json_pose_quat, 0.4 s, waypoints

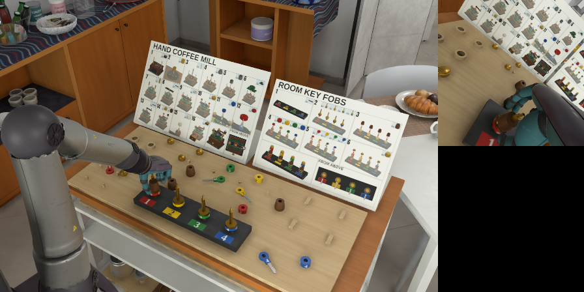R 445 203 895, 1 2 -100, 98 22 1, 44, tips 15 17 124, 24 76 125, 7 76 125, -10 41 61, -22 40 55. Base. Camera -104 -610 1783, 56 55 -61, 69 -72 -1
{"arm": {"position": [0.445, 0.203, 0.895], "rotation": [0.003, -0.625, -0.781, -0.008], "gripper": 0.044, "thumb": [0.015, 0.017, 0.124], "index": [0.024, 0.076, 0.125], "middle": [0.007, 0.076, 0.125], "ring": [-0.010, 0.041, 0.061], "little": [-0.022, 0.040, 0.055]}, "base": [0.000, 0.000, 0.000]}

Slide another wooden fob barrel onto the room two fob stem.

{"arm": {"position": [0.444, 0.203, 0.912], "gripper": 0.043, "thumb": [0.015, 0.018, 0.124], "index": [0.023, 0.076, 0.125], "middle": [0.006, 0.076, 0.125], "ring": [-0.010, 0.041, 0.064], "little": [-0.021, 0.039, 0.059]}}
